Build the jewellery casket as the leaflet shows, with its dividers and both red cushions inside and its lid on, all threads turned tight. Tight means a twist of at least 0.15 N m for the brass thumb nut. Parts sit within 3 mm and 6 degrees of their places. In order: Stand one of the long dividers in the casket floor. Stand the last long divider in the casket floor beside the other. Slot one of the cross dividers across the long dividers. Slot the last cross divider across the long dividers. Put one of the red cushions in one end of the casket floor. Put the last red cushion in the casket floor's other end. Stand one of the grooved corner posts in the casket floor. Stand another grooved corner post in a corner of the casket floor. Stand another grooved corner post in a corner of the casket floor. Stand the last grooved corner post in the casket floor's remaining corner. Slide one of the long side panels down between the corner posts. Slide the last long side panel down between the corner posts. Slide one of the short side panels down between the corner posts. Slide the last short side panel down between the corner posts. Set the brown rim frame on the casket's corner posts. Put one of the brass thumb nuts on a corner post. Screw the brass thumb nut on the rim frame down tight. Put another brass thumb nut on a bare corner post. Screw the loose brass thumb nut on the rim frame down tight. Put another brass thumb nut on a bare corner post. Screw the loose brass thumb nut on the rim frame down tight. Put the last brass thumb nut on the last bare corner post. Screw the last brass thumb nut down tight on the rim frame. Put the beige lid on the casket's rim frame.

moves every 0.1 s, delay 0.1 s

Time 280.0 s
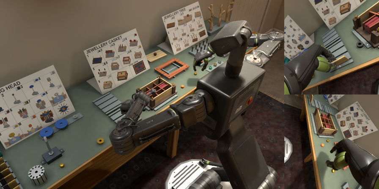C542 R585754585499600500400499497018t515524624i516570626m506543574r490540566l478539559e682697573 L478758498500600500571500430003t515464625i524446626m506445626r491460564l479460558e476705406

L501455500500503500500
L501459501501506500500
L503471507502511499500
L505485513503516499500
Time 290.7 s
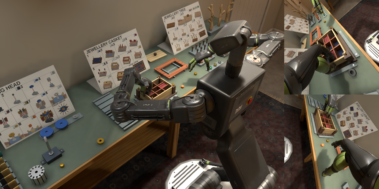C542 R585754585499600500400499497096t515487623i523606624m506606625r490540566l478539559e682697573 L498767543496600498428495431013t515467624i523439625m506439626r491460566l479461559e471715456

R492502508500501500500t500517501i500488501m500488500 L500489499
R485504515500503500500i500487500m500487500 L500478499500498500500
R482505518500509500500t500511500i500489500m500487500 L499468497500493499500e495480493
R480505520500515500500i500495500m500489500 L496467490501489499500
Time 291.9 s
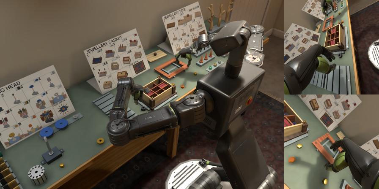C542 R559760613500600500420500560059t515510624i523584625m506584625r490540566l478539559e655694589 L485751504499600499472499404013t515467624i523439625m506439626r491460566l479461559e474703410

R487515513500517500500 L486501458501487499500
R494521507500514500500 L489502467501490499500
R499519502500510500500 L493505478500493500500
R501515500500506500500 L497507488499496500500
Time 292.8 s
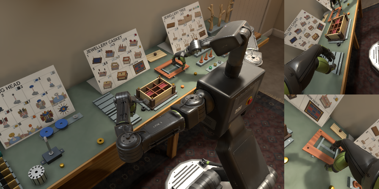C542 R556768616500600500433500574059t515510624i523584625m506584625r490540566l478539559e646697592 L480754491500600500486500401013t515467624i523439625m506439626r491460566l479461559e483699393

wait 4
L501501500
L501501501
hold
hold
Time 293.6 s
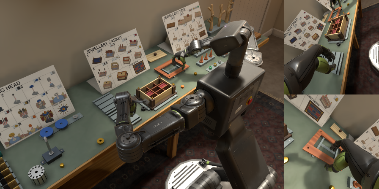C542 R556769615500600500433500574059t515510624i523584625m506584625r490540566l478539559e646697592 L480754491500600500486500401013t515467624i523439625m506439626r491460566l479461559e483699394

R501505501t500502500i501498500m500498500
R500511502501501500500t500505500i501495500m500495500
R500516502i500495500
R500518501500501500500t500505500i500495500m500495500
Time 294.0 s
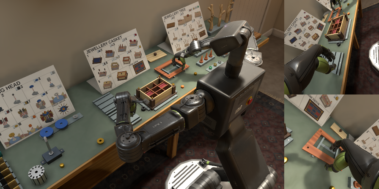C542 R556772616500600500433500575053t515513624i524581625m506581625r490540566l478539559e645699592 L480754491500600500486500401013t515467624i523439625m506439626r491460566l479461559e483699394

R501517501t500504500i500495500m500495500
R501516500t500504500i500495500m500495500
R501513499t500504500i500495500m500495500
R501509499t500504500i500495500m500495500
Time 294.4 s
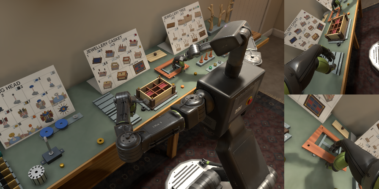C542 R556779616500600500434500575042t515518624i524575625m506575625r490540566l478539559e644702592 L480754491500600500486500401013t515467624i523439625m506439626r491460566l479461559e483699394

R500505500t500504500i500495500m500495500
R500502500t500504500i500495500m500495500
Rt500504500i500495500m500495500
Rt500504500i500495500m500495500
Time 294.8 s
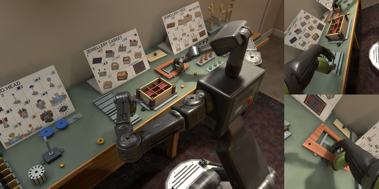C542 R556780617500600500434500575032t515522624i524569626m506569625r490540566l478539559e643702592 L480754491500600500486500401013t515467624i523439625m506439626r491460566l479461559e483699394

Rt500502500i500498500m500499500
R501499499t500509498i499496499m500497499r500500498l501500499
R501490499t501516496i499493498m500495497r500500497l501500497
R501479500t501518496i499492498m500493497
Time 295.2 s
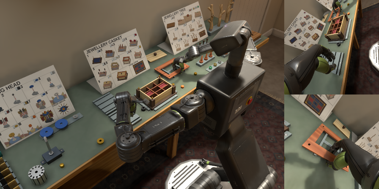C542 R556778616500600500434500575029t515524624i524567626m506568625r490540565l479539558e644702592 L480754491500600500486500401013t515467624i523439625m506439626r491460566l479461559e483699394

R501467500t502518496i499490497m500491497r500500497l501500497
R500457499t502517496m499490497r500500497e508480498 Le500500501
R500450498r500500497l500500498e507478498
R499452494r500500497l500500498e505480498
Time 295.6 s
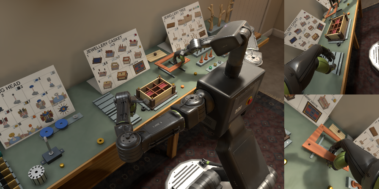C542 R556758616500600500434500575028t515524624i524567626m506567625r490540561l479540555e647695591 L480754491500600500486500401013t515467624i523439625m506439626r491460566l479461559e483699394

R491467479e497485500
R483485462m500491497r500501497l500501498e486492503
R479496453e477494504
R478500451
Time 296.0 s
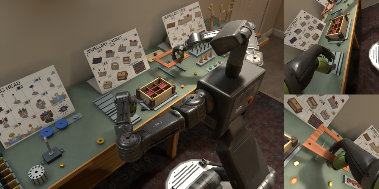C542 R549752600500600501434500575028t515524624i524567625m506567625r491541558l479540552e642690592 L480754491500600500486500401013t515467624i523439625m506439626r491460566l479461559e483698394

R478502450r499501498l500501499
R478500450500499501500
R479501451e462496501
R479501451r500502499l500501499e458494499
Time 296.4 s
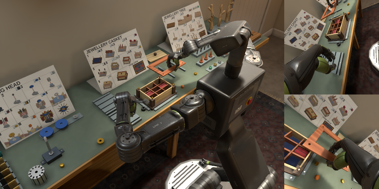C542 R541752581500600501433499574028t515524624i524567625m506567625r490542556l478541552e627690593 L480754491500600500486500401013t515467624i523439625m506439626r491460566l479461559e483699394

R479501451e454496496
R479501450e452499493
R479501451e450498489
R479502452e451498486 L502500500
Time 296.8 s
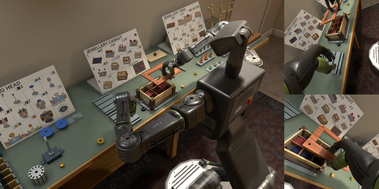C542 R531752560499600501433499574028t515524624i524567625m506567625r490543556l478542551e606689590 L480754491500600500486500401013t515467624i523439625m506439626r491460566l479461559e483699394

R483506459e457501484
R487510468
R493514482
R498515494
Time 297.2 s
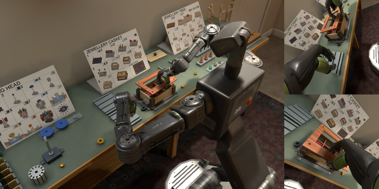C542 R525756546500600501433499574028t515524624i524567625m506567625r490543556l478542551e592691584 L480754491500600500486500401013t515467624i523439625m506439626r491460566l479461559e483699394

R502512500
R502504500500500501500
hold
R501500500
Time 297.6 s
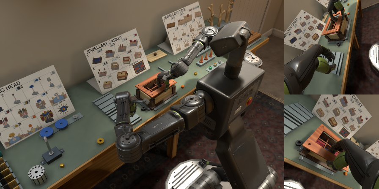C542 R525758546499600501433499575028t515524624i524567625m506567625r490543556l478542551e591693584 L480754491500600500486500401013t515467624i523439625m506439626r491460566l479461559e483699394

hold
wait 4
R502500500
hold
hold
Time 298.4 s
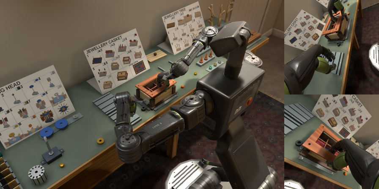C542 R525758546499600501433499574028t515524624i524567625m506567625r490543556l478542551e592693584 L480754491500600500486500401013t515467624i523439625m506439626r491460566l479461559e483699394

hold
R502501501502500501500
R503503503503501501500
R503504503503501501500
hold
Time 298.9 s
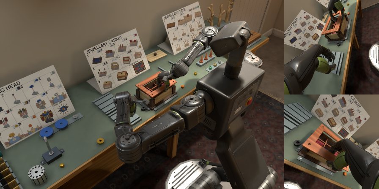C542 R526759547498600504434496575028t515524624i524567625m506567625r490543556l478542551e591694584 L480754491500600500486500401013t515467624i523439625m506439626r491460566l479461559e483699394

R502503500501500500500
R501504499
R501504499
R501504500
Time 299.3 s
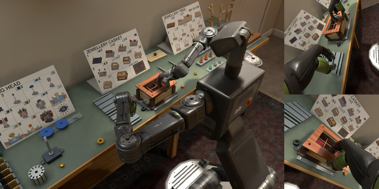C542 R526760547498600505434495575028t515524624i524567625m506567625r490543556l478542551e591695584 L480754491500600500486500401013t515467624i523439625m506439626r491460566l479461559e483699394

R502505501
R502505500
R501505500
R501505500
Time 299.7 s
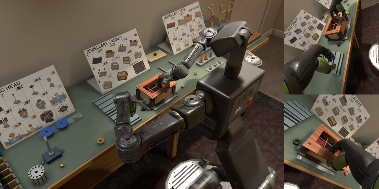C542 R526762547498600505434495575028t515524624i524567625m506567625r490543556l478542551e591696584 L480754491500600500486500401013t515467624i523439625m506439626r491460566l479461559e483699394

R501505500
R501506500
R501506500
R502505500
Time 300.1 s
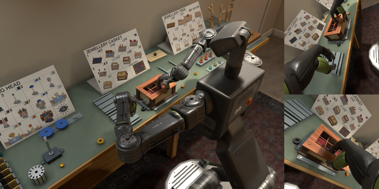C542 R525765547498600505434496575028t515524624i524567625m506567625r490543556l478542551e590697584 L480754491500600500486500401013t515467624i523439625m506439626r491460566l479461559e483699394

R502504500
R501503500
R501502500
hold
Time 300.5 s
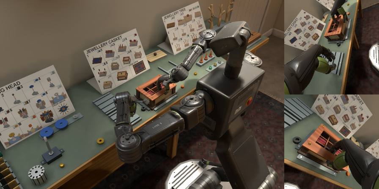C542 R526765547498600505434495575029t515524624i524567626m507567625r490543556l478542551e590698584 L480754491500600500486500401013t515467624i523439625m506439626r491460566l479461559e483699394

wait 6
Rt501509498i499495499m500495498
Rt500499500i500499500m500499500
Rt500498500i500502500m500502500
Rt500496500i500504500m500504500
Rt500495500i500508500m500507500r500499502l500499501
R501501500i500506500r500496504l501497503
Rt500499500i500503500m500503500r500499505l501498506
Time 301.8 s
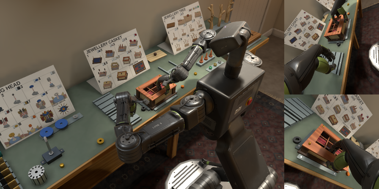C542 R526765547498600505434495575041t515518624i524574626m507574626r490542558l478541552e590698584 L480754491500600500486500401013t515467624i523439625m506439626r491460566l479461559e483699394

Rt500501500r500499503l501498505
Rr500501505l500500502
Rl500500502
Rl500500502
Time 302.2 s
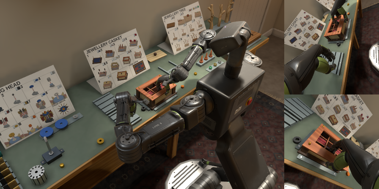C542 R526766547498600505434495575041t515519624i524575626m507575626r490541563l478539556e590698584 L480754491500600500486500401013t515467624i523439625m506439626r491460566l479461559e483699394

Rr500500502
Rl500500502
R501497500r500499501e500494501
R501490500r500499501e500487500
R501484500
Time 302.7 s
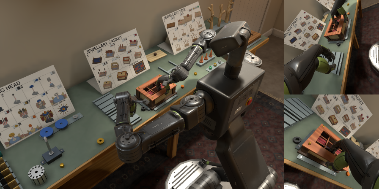C542 R526764547498600505434495575041t515519624i524575626m507575626r490541566l478539559e590696584 L480753491500600500486500401013t515467624i523439625m506439626r491460566l479461559e483698394

R502481500l501500500
R502481500
R501484500
R501490499
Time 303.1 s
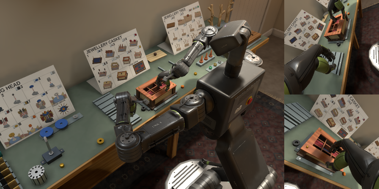C542 R526756547498600505434495575041t515519624i524575626m507575626r490540566l479539560e591692584 L480754491500600500486500401013t515467624i523439625m506439626r491460566l479461559e483698394

hold
hold
hold
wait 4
Rt500499500i500501500m500499499
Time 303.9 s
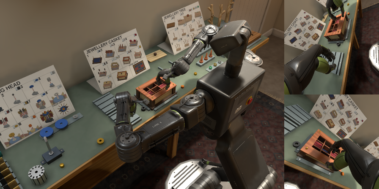C542 R526754547498600505434495575041t515519624i524575626m507575626r490540566l479539560e591691584 L480754491500600500486500401013t515467624i523439625m506439626r491460566l479461559e483698394

Rt500493501i498509501m499490495
Rt500482501i496520501m498478480
Rt500477500i494523499m499472461
Rt500476498i494518498m501481457
Ri495512497m501493473
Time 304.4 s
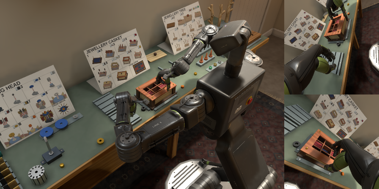C542 R526754547498600505434495575058t515499625i519597626m505547594r490540566l479539560e591691584 L480754491500600500486500401013t515467624i523439625m506439626r491460566l479461559e483698394

Rm501499489
Rm500500496
Rm500500498
hold
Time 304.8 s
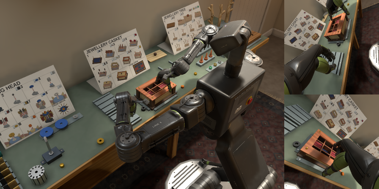C542 R526754547498600505434495575071t515488623i515604624m506544574r490540566l479539560e591691584 L480754491500600500486500401013t515467624i523439625m506439626r491460566l479461559e483698394

R502499502t500513501i500492501
R505494508t500516500i500488501
R511491517t500514498i500489500
R518494530499500500500t500510493
R524499540t501512485i500492488e545494515
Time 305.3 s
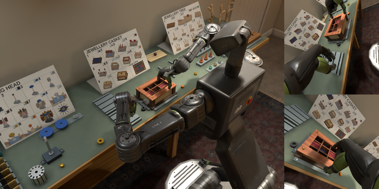C542 R528752552498600505434495575048t515504623i515590626m506544574r490540566l479539560e600689588 L480754491500600500486500401013t515467624i523439625m506439626r491460566l479461559e483698394

R527501546499500500500t501510485i501489482e554495515
R527500547499499500500t501510489i501490484e556498511
R528500548499499500500t500506496i501492492e555498506
R526506544499500500500t500506498i499501503m500500499r500500499
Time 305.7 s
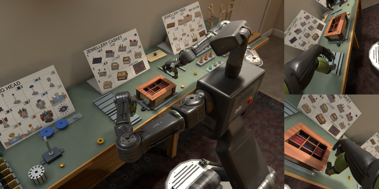C542 R539752572499600503433497574028t517518607i516577608m506544574r490540566l479539560e624689593 L480754491500600500486500401013t515467624i523439625m506439626r491460566l479461559e483699394

R518524531499500499500t500501500i499501501m500499500r499500500
R510541517499500499500t500501500i500497498r499500500
R504546507499500500500t500503499i501492495m500500498r500500498l500500498
R502541502t500506498i501491496m500500497r500500497e496517500
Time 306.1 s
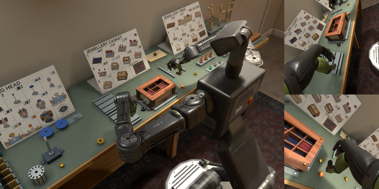C542 R545763584500600501433499574023t516521606i516575608m506543574r490540566l479539559e631697594 L480754491500600500486500401013t515467624i523439625m506439626r491460566l479461559e483699394

R501531499500500500500t500498500i500500501m500500501r500500501l500500501
R501520499500500500500t500497501m500500502r500500502
R502510499
R501503500
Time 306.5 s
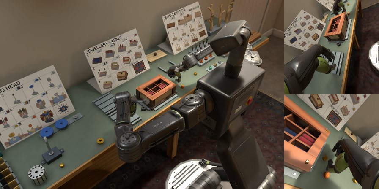C542 R545775584500600500433500574022t516521606i517572608m506543574r490540566l478539560e629701593 L480754491500600500486500401013t515467624i523439625m506439626r491460566l479461559e483699394

R501501500t500499500
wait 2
R501505500
R500510499
R500515499
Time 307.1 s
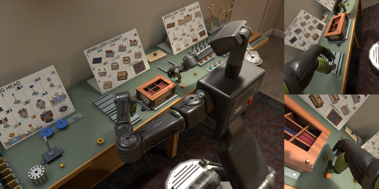C542 R545776584500600500433500574023t517520606i517573608m506543574r490540566l478539560e629702593 L480754491500600500486500401013t515467624i523439625m506439626r491460566l479461559e483699394

R500517499
R501518499
R501516499
R501512500
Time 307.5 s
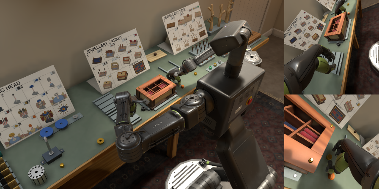C542 R545783583500600500433500574023t517520606i517573608m506543574r490540566l478539560e627706593 L480754491500600500486500401013t515467624i523439625m506439626r491460566l479461559e483699394

R501509500
R501505500
hold
hold
